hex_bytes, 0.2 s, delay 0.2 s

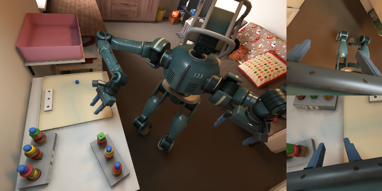R -142 622 408, -54 77 -34, -53 0 85, 46. L 438 458 245, 0 100 0, -81 0 58, 110. Base. Camera 778, 13 76 64, 98 -17 0

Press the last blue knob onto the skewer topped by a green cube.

7C9A328797C17FF82C94E800800800800800800000800800800
